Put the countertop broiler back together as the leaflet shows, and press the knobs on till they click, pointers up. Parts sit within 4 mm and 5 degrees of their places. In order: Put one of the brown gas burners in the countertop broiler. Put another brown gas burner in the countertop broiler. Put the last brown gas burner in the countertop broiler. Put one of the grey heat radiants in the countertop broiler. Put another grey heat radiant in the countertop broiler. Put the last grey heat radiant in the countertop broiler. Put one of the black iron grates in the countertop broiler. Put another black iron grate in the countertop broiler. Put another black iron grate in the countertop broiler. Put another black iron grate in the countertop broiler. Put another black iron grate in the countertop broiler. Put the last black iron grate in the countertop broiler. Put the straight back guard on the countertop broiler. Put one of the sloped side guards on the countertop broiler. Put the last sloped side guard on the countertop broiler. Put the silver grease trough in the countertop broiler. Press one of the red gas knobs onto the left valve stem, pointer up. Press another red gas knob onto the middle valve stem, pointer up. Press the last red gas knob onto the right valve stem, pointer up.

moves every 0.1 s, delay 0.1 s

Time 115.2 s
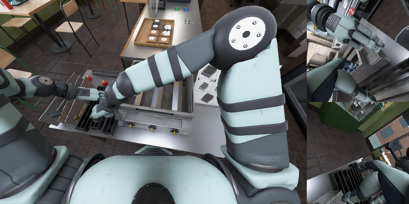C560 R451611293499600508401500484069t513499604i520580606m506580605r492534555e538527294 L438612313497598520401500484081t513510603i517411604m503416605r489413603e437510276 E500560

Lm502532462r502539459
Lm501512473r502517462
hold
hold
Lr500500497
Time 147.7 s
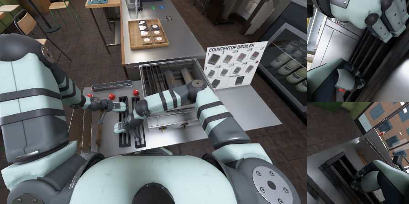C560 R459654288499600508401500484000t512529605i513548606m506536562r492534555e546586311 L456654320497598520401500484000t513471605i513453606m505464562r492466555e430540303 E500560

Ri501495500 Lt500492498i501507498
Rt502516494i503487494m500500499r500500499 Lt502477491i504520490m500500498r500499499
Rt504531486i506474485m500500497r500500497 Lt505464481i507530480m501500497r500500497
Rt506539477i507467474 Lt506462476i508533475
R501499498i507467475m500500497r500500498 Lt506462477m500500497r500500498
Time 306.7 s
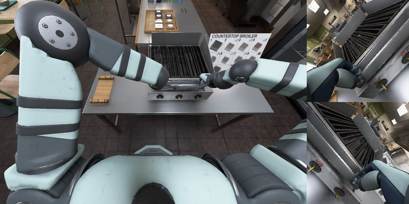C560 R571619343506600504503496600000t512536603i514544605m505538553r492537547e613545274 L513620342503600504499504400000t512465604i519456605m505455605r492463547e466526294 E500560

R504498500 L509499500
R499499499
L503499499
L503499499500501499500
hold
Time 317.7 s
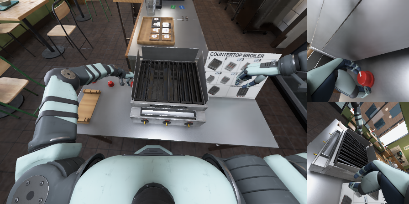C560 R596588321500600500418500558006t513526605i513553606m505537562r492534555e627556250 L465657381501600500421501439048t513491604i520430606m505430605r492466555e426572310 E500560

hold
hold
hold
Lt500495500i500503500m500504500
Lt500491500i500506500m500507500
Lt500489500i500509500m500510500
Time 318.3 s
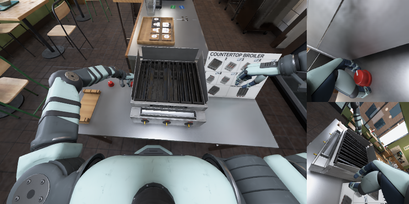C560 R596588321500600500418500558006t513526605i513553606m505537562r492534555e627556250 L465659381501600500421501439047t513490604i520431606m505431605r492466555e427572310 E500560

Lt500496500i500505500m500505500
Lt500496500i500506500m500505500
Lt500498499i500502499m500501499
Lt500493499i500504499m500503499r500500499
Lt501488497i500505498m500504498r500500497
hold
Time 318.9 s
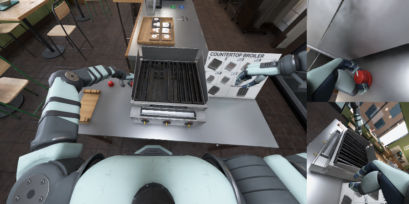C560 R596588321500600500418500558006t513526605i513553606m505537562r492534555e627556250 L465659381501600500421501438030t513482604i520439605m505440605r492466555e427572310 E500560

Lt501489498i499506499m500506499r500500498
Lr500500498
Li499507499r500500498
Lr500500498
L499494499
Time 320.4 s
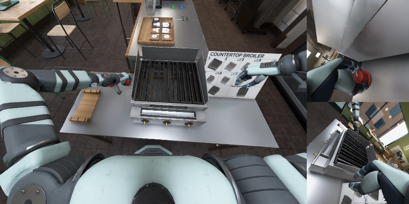C560 R596588321500600500418500558006t513526605i513553606m505537562r492534555e627556250 L458642371503595530436525427028t513481604i520440605m505440605r492464547e405558296 E500560

L493496488504498499500
L497498496
hold
L500500499500500500500
hold
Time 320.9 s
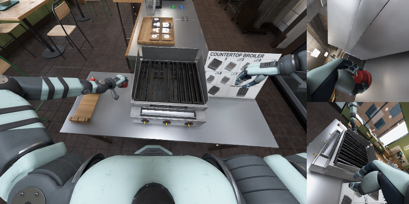C560 R596588321500600500418500558006t513526605i513553606m505537562r492534555e627556250 L455640365503593537439531427028t513481604i520440605m505440605r492464547e399557291 E500560

hold
B497499505
B490496518
B479490536
B470486551
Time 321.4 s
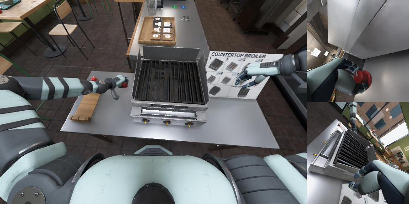C561 R596588320500600500418500558006t513526605i513553606m505537562r492534555e627556249 L455640365503593537439531427028t513481604i520440605m505440605r492464547e399557290 E500560

B464483561
B463482564
L500500500 B465483560
B472487548
B482492532
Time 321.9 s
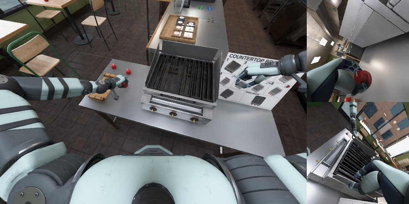C560 R596587321500600500418500558006t513526605i513553606m505537562r492534555e627556252 L455640366503593537439531427028t513481604i520440605m505440605r492464547e398558290 E500560

hold
hold
L499501500 B500500500
L503501490503499498500
L507499477507498495500
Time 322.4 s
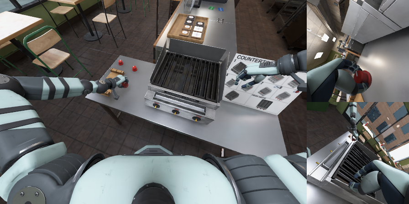C560 R596588321500600499418501558006t513526605i513553606m505537562r492534555e627556250 L455641365503593537439531427028t513481604i520440605m505440605r492464547e399558291 E500560

L512501466511497493500t502489497i499504499
L515503463513497491500
L516505462514497490500
L517505462514497490500
L518505463514496490500
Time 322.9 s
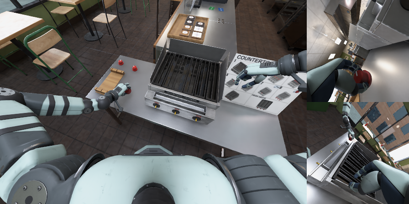C560 R596588321500600500418500558006t513526605i513553606m505537562r492534555e627556250 L462641351513584554448552432028t514481604i520440605m505440605r492464547e393569287 E500560

L519504465514496489500e510565499
L520504468514497489500e513568492
L521505469515497489500t499489498i499505500e514569483
L522505472515498489500e514566472
L521505474513498489500e513560463
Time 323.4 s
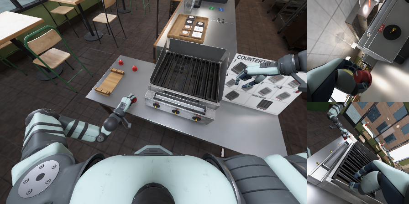C560 R596588321500600500418500558006t513526605i513553606m505537562r492534555e627556250 L473643333524563574467577445028t514481604i520439605m505440605r492464547e398608281 E500560

L522504476513498488500e516553462
L523504478513498488500e522547464
L525505479514499488500e527543466
L525505480513499487500e531538469
L526505482513500487500e534533472
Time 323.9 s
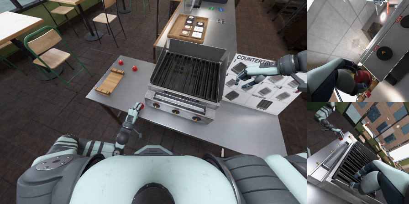C560 R596588321500600500418500558006t513526605i513553606m505537562r492534555e627556251 L485644322532538587488593465028t513481604i520440606m505440605r492464547e410632262 E500560

L526505484513500487500e538529473
L527505487513500487500e542525475
L527504489512500487500e546522476
L524504491510501489500e541516479
L519503493508501492500e535511482
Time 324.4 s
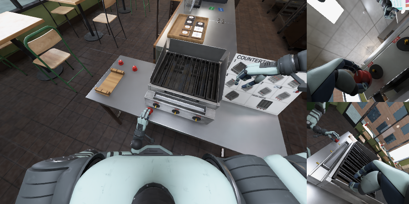C560 R596588321500600500418500558006t513526605i513553606m505537562r492534555e627556251 L499646315536509593511598486028t513481604i520440606m505440605r492464547e432645249 E500560

L511502496505501495500e523506487
L505501498e512503491
L501500499501500499500
hold
hold
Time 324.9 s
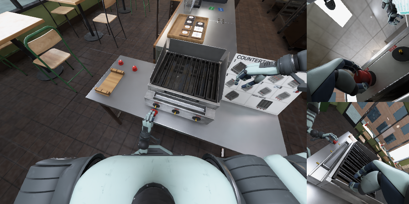C560 R596588321500600500418500558006t513526605i513553606m505537562r492534555e627556251 L503647314537500593517598493028t513481604i520440606m505440605r492464547e438647245 E500560

L500496503502501499500
L501494507505501499500e505501503
L502494509505501499500e507501502
L502495509503501499500e507501501
L502496509e507501502
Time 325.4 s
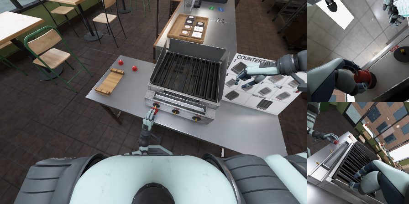C560 R596588321500600500418500558006t513526605i513553606m505537562r492534555e626556251 L504645317538495592518598498028t513481604i520440606m505440605r492464547e440647245 E500560

L502499507501500500500e506501501
L501500504
hold
hold
hold
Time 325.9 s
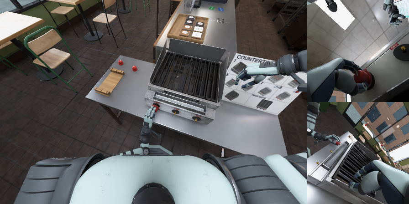C560 R596588321500600500418500558006t513526605i513553606m505537562r492534555e626556251 L505644320539494592518598499028t513481604i520440606m505440605r492464547e442647246 E500560

L501500503
L502500508500499500500e507500500
L503500510e509501500
L503500508e507501500
L502500507
hold
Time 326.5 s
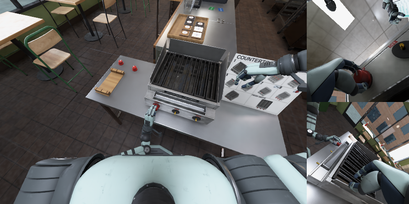C560 R596587321500600500418500558006t513526605i513553606m505537562r492534555e627556251 L506644323538493592518598500028t513481604i520439606m505440605r492464547e444647246 E500560

hold
L499500501
L498500497
L498500497
hold
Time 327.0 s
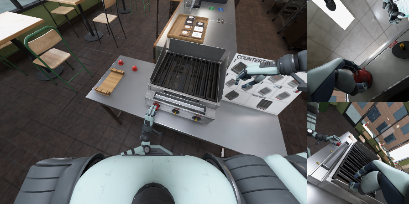C560 R596588321500600500418500558006t513526605i513553606m505537562r492534555e626556251 L506644322538494592518598499029t513480604i520439606m505440605r492464547e444647245 E500560

Lt501490498i499507498
hold
Lt500493499i499505499m500505499
Lt500498500i500502500m500502500
Lt500501500i500499500m500499500
hold
Lt500501500i500499500m500499500
Lt500501500i500499500
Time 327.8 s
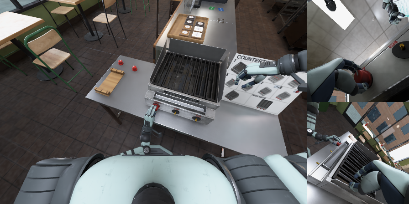C560 R596588321500600500418500558006t513526605i513553606m505537562r492534555e626556251 L506644322538494592518598499032t513482604i520437606m505437606r492464547e443647245 E500560

Lt500503500i500497500m500497500
Lt500507500i499493500m500493499r500501502
Lt500508500m500492500r500501504
Li500496500m500496500r500502505
Lr500501505
Lr500500504
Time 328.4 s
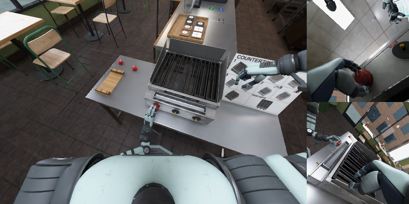C560 R596588321500600500418500558006t513526605i513553606m505537562r492534555e626556251 L505644322538494592518598499047t513490604i520430606m505430605r492466552e443647245 E500560

hold
hold
L495499489r500500501e495500490
L490499480499500500500e487499481
L477496482495500500500e470496482
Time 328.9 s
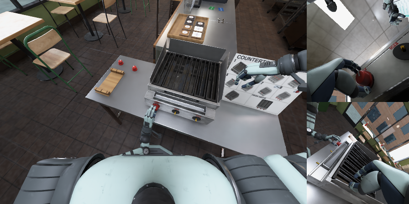C560 R596588321500600500418500558006t513526605i513553606m505537562r492534555e626556251 L504644318538494592518598499048t513491604i520430606m505430605r492466555e441647241 E500560

L464492492490500499500e455491489
L455491504486500499500e447486495
L453493512483500499500e447482502
L455496517482500500500
L458499519482500500500
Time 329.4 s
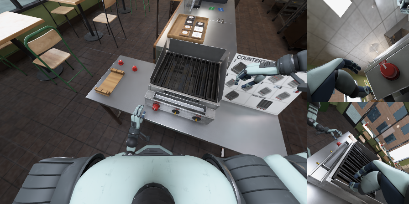C560 R596588321500600500418500558006t513526605i513553606m505537562r492534555e627556251 L483642321538518591519595473048t513491604i520430606m505430605r492466556e415639239 E500560

L460500521482499500500
L461499523482498501500
L464498525482497501500
L466498527481497501500e474476511
L469498529481497501500e476476513
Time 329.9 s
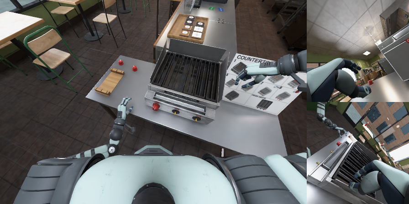C560 R596588321500600500418500558006t513526605i513553606m505537562r492534555e627556251 L465643332536545582518583447048t513491604i520430606m505430605r492466556e401629243 E500560

L472498530482496501500e480476516
L475498532482496501500e484477520
L477498534482495501500e486477522
L480498535482495501500
L483498537482495502500
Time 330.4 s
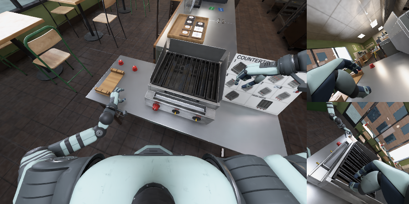C560 R596588321500600500418500558006t513526605i513553606m505537562r492534555e627556251 L453643348531570565521561424048t513491604i520430606m505430605r492466556e391617252 E500560

L486498539482494502500e497478535
L489498540482494502500e503479540
L491498542482494503500e511482546
L494498542482494503500e520486550
L498499543482494503500e531488555
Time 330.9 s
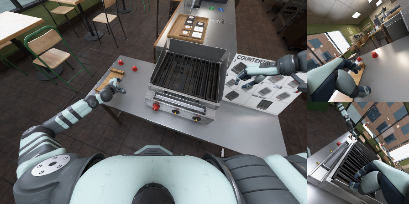C560 R596588321500600500418500558006t513526605i513553606m505537562r492534555e627556250 L447643370522588542527535411048t513491604i520430606m505430605r492466556e391606271 E500560

L501498545482494504500e541486557
L504499543483495504500e548486553
L506499541485495503500
L506499535487495503500
L505499528490496503500
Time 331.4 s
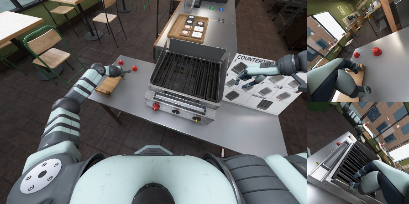C560 R596588321500600500418500558006t513526605i513553606m505537562r492534555e627556250 L449643392513598516535510407048t513491604i520430606m505430605r492466556e412599298 E500560

L502500516494498502500
hold
hold
hold
hold
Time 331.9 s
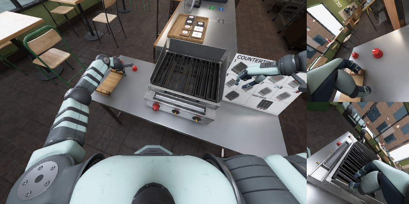C560 R596587320500600500418500558006t513526605i513553606m505537562r492534555e627556250 L450643398511599508537504407048t513491604i520430606m505430605r492466556e425592307 E500560

B502501499
B509504494
B522509487
B534514480
B542517476
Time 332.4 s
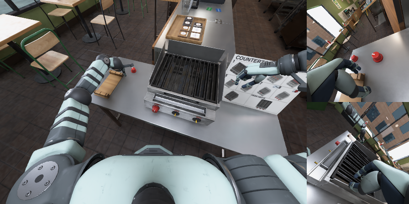C560 R596587322500600500418500558006t513526605i513553606m505537562r492534555e627556251 L449642400510599509537505407048t513491604i520430606m505430605r492466556e425593307 E500560

B544517474
L500499499 B539515477
B529512482
B516507490
hold
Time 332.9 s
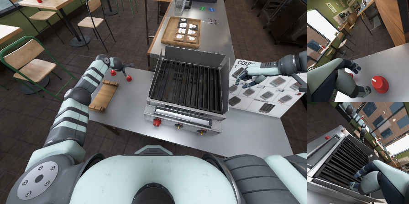C561 R596588320500600500418500558006t513526605i513553606m505537562r492534555e628556248 L450643397511599508537504407048t513491604i520430606m505430605r492466556e425592304 E500560

hold
hold
hold
hold
hold
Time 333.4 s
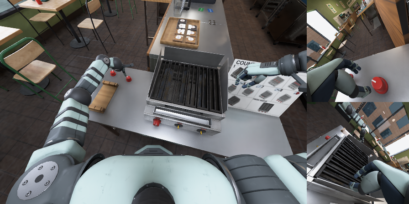C560 R596588321500600500418500558006t513526605i513553606m505537562r492534555e627556250 L450643398511599508537504407048t513491604i520430606m505430605r492466556e425593307 E500560

hold
hold
hold
hold
L508503497499498500500
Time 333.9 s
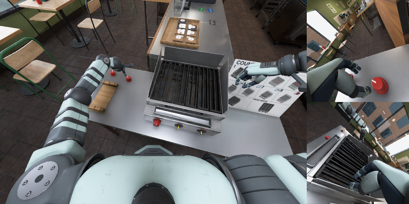C560 R596588321500600500418500558006t513526605i513553606m505537562r492534555e627556250 L450643398511599508537504407048t513491604i520430606m505430605r492466556e425593307 E500560

L516508494498496501500
L514516494498497501500
L505521497
L500522498
L499520498
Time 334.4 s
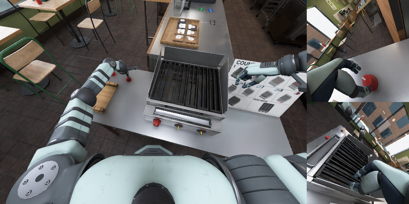C560 R596588321500600500418500558006t513526605i513553606m505537562r492534555e627556250 L454650397509599506541502409048t513491604i520430606m505430605r492466556e429595307 E500560

L499517498
L499515499
L499509499
hold
hold
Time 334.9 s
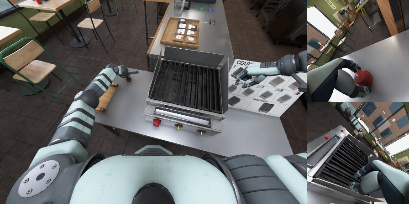C560 R596588321500600500418500558006t513526605i513553606m505537562r492534555e627556250 L455658397509599506540502409048t513491604i520430606m505430605r492466556e431598307 E500560

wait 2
Lt500498500i500501500m500502500
Lt500495500i500504500m500505500
Lt500491500i500508500m500509500
Lt499490500i500510500m500505500
Lt499496500i500506500m500505500
Lt499500500i500505500m500505500
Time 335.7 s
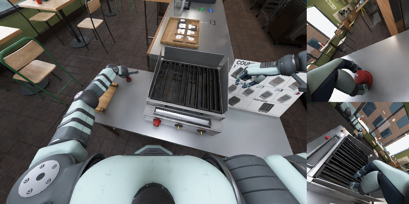C560 R596588321500600500418500558006t513526605i513553606m505537562r492534555e627556250 L455658397509599506540502409033t513483604i520437606m505438605r492466556e431598307 E500560

Lt501498499i500503499m500503499
Lt501491499i499503499m500503499r500500498
Lt502487498i499504499m500504498
Lr500500497
Lt501488498i500506499m500507498
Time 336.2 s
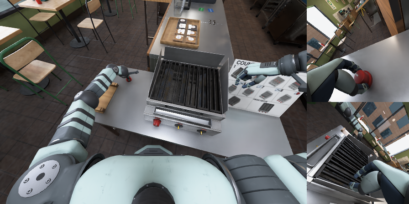C560 R596588321500600500418500558006t513526605i513553606m505537562r492534555e627556250 L454658397509599506540502409030t513482604i520440605m505438606r492466554e431598307 E500560

Li500507499m500508498r500500498
Lr500500498
L499497499
L499489499r500500498
L499480498501500500500
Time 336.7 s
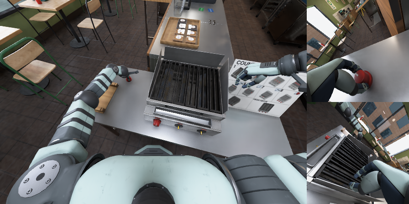C560 R596588321500600500418500558006t513526605i513553606m505537562r492534555e627556250 L454657397509599506540502409030t513482605i520441606m505439606r492466551e431598307 E500560

L499474497505503499500r500500498e483499495
L499472496510507498500e472504489
L497473493513509498500
L497474491515510498500r500499499
L498475488515510499500
